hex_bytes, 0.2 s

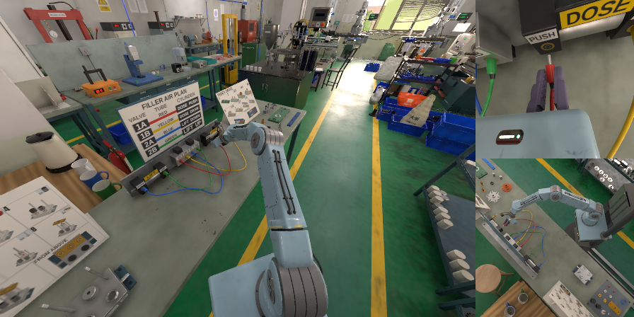R -143 580 821, -67 60 43, 54 1 84, 12. Camera 641, 0 66 75, 100 0 0

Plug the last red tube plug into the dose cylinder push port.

82080282E8157CE7F0FFF
